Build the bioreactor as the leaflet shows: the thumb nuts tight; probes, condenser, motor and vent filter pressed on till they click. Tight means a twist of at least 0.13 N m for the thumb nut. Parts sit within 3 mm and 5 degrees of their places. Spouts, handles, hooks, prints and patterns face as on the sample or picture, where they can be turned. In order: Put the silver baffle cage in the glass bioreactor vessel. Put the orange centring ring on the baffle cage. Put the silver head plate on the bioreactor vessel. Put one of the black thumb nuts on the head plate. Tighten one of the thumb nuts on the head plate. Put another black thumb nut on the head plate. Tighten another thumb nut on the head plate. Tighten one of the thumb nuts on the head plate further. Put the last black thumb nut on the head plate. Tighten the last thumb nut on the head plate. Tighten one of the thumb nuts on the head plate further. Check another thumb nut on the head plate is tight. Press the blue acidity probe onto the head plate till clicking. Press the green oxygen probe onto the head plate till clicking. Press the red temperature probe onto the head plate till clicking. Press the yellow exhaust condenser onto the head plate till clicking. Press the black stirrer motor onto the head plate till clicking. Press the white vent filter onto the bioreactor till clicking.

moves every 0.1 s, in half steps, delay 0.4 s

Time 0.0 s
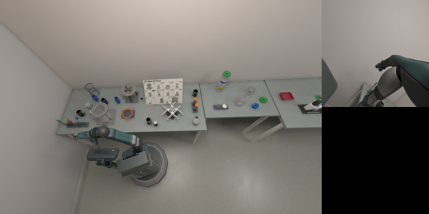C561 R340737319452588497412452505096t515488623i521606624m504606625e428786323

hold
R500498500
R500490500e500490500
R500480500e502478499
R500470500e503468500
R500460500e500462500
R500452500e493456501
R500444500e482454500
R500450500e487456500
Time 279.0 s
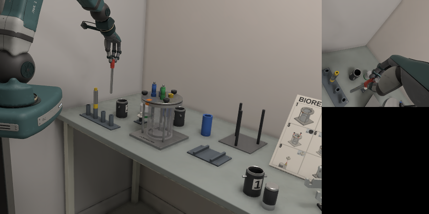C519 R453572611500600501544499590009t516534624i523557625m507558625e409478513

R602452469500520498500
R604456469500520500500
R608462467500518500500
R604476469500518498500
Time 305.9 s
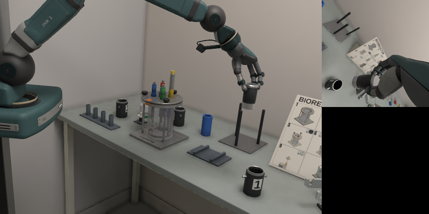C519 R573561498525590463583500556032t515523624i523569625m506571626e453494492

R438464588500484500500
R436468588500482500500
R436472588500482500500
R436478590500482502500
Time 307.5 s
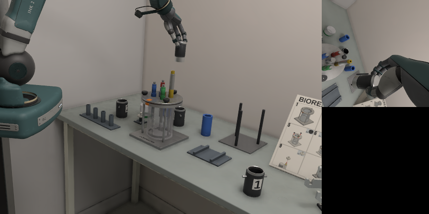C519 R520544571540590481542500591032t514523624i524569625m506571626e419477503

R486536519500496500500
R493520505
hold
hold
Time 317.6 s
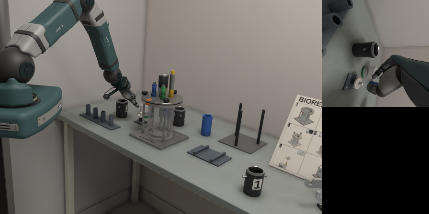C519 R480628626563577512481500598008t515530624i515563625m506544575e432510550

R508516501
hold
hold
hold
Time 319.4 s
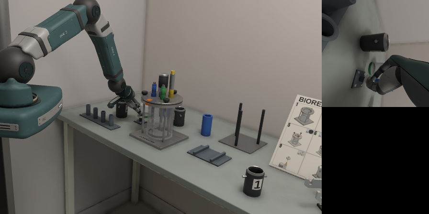C519 R485637627563577510483500599000t516536624i516555625m506544572e436519554

Rm500500497
R500490498m500500497
R500474500t501508498i502492497m500500497
R502450498
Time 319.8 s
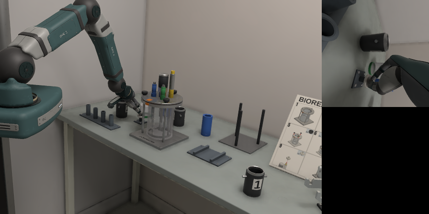C519 R485637627563577511483500599000t516536624i517555626m506544569e436519554

R502426496m500501498
R505408492500502500500
R509400487
R514396483500504500500
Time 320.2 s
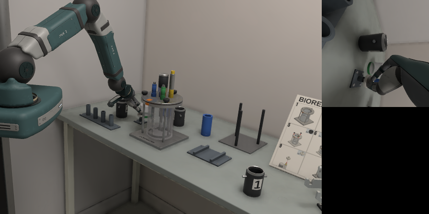C519 R485636627563577510483500599000t515535624i516555626m506544566e436517553

R518396478500506500500t501509497i500492497m500500499
R525398471500506500500t501508498
R530400465500508500500
R532404459500508500500
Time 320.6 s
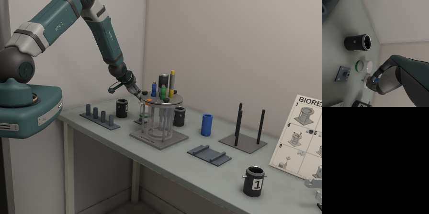C519 R486620626563577510484500599000t515535624i517555625m506545564e432505546

R537408456500510500500i501493498
R542412450500512500500
R546418447498512500500
R549424441498514500500
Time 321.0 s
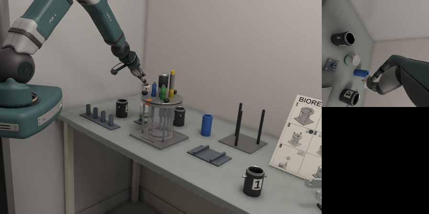C519 R491595620564577508489500599000t515535624i516555625m506545563e428492534

R551428437500514500500
R556436431500516500500
R560444428500518500500
R558462432500516500500i501492497
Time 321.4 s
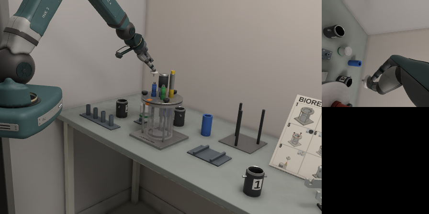C519 R499576610564577502496500600000t515535624i516555626m506545563e424485522

R549482441500514500500t502508497
R535504455498510500500
R521518474
R509520491
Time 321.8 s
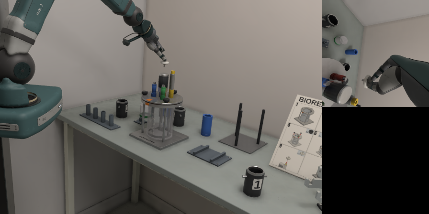C519 R508564598564577496506500600000t515535624i516555626m506545563e422480514

R502512496
hold
R500500498
hold
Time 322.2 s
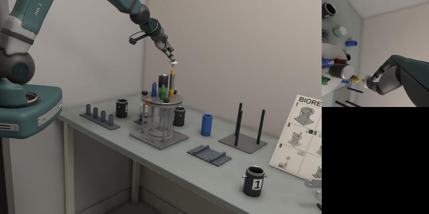C519 R517562587563577490515500599000t515535624i516555625m506545563e423480511

hold
hold
R502500500
hold
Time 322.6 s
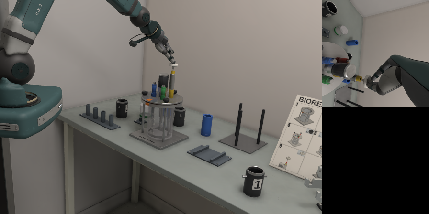C519 R518564587564577490515501599000t515535624i516555625m506545563e424480512

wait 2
R498504500502500498500
R498508502
R498512502
R500514502
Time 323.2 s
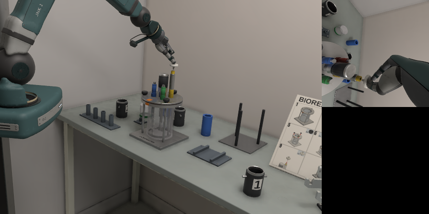C519 R518564587563577490515501599000t515535624i516555625m506545563e424481512

R500510500
R500504500
hold
hold
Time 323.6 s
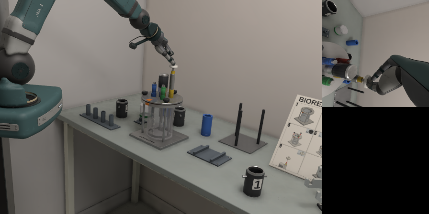C519 R518565587564576491515500599000t515535624i516555625m506545563e424481512

R500506500t501509497i501492497
R500514500t502509497
R500520500
R498524500t502511497i501491497
R500530500t503512496i502488496
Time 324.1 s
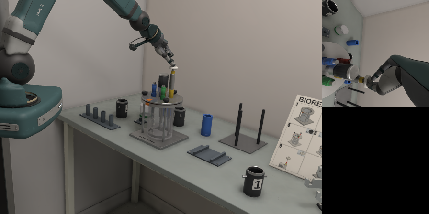C519 R518567587564576491515500599000t515535624i516555625m506545563e425481513

R500534500t502513496i502485494
R500534498t502515495i503483493
Rt503517494i504481492
Rt503519493i504480491
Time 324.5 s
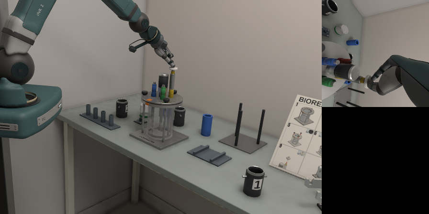C519 R518568587565576491515498599000t514536623i516555625m506545563e425481513

hold
hold
R500524500
R500514500
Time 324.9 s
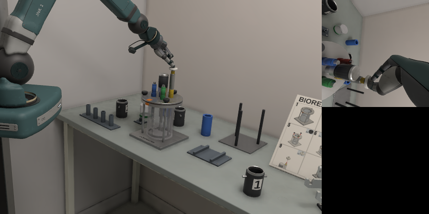C519 R518568587566575492515497599000t514536623i516555625m506545563e425481513

R502504500
R500496498
R500496498
Rt502516495i503483493
R500496500t502514495i503485494
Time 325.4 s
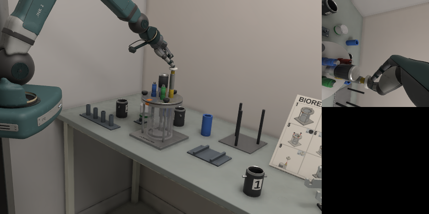C519 R518568587565576492515498599000t514536623i516555625m506545563e425481513

Rt501512496i502487495
Rt501510497i502489496
Rt500504499i500496499
Rt500499500i500501500
Rt500497500i500503500
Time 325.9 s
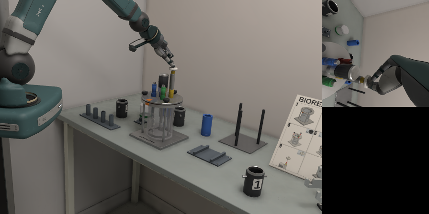C519 R518568587564576491515500599000t515536624i517554625m506545563e425481513

Rt499496500i499505500
Rt500494500i499509500m500499505
Rt500496500i499507500m500499504
Rt500499500m500499507
hold
Rm500501504
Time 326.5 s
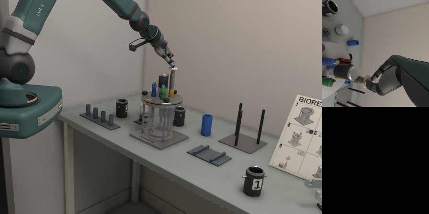C519 R518567587564576491515499599004t516532624i516557625m506545563e425481513

Rm500501503
R500488500m500500502
R496472500m500500502
R486456501500498500500m500500502
